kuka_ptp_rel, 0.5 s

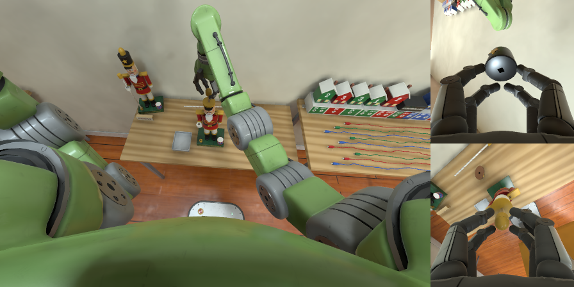R joints -29 36 43 39 75 -164 -137, 572 72 426, 0 0 -100, -49 -87 0, 26, tips 18 -21 147, 18 21 147, -18 21 146, -18 -21 147. L joints 49 28 85 68 140 -137 -25, 432 235 878, 74 -61 -30, 58 79 -20, 52, tips 18 31 147, 18 -36 147, -18 -11 142, -18 11 142. Torso joints 831. Base. Camera 95 7 936, 43 3 -90, 8 -100 0

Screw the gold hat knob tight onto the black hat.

R: PTP_REL {A1 0.02, A2 -2.16, A3 11.56, A4 -14.32, A5 -12.38, A6 14.06, A7 47.42}
R: GRIP(23.6)
L: GRIP(37.0)
